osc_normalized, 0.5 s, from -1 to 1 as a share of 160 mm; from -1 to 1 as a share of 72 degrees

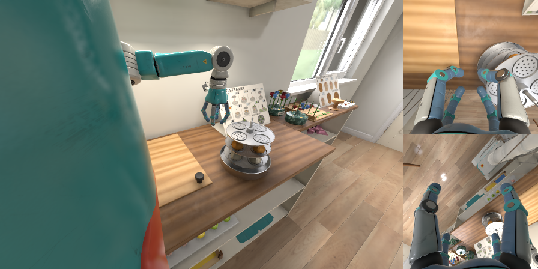R 412 -73 550, 0 0 -100, 0 100 0, 126, tips 0 -73 123, 72 0 123, 0 72 123, -72 0 123. L 409 473 236, -1 2 -100, 73 68 1, 39, tips 0 26 123, 26 0 123, 0 -26 123, -26 0 123. Base. Head 60 32. Camera 121 78 472, 42 74 -53, 87 -50 0

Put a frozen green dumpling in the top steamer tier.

[0.000, 0.000, 0.000, 0.000, 0.000, 0.000, -1.00, 0.000, 0.000, 0.000, 0.000, 0.000, 0.000, 0.000, 0.000, 0.000, 0.000, 0.000, 0.000, -0.631, 0.328, -0.187, -0.002, -0.010, 0.229, 0.39, 0.000, 0.000, 0.000, 0.000, 0.000, 0.000, 0.000, 0.000, 0.000, 0.000, 0.000, 0.000, 0.000, 0.000, 0.000, 0.000, 0.000]
